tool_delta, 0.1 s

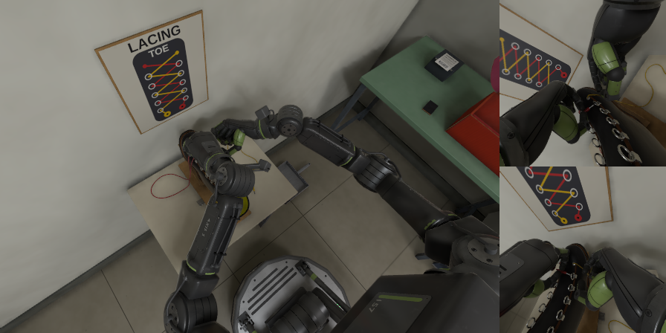R -29 629 339, -59 57 -57, -61 14 78, 5, tips 17 32 106, 18 62 108, 6 44 74, -10 40 66, -21 39 60. L -78 617 316, -41 90 15, 29 28 -92, 0, tips 18 -36 107, 19 -52 107, 6 -44 67, -10 -41 60, -21 -40 54. Base. Camera 800, 10 90 42, 99 -11 0

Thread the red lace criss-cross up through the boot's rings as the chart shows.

R500500500500500500499t500500500i500500500m500500500r500500500l500500500 L504500500499501498501t500498499i500502499m500500500r500500500l501500500
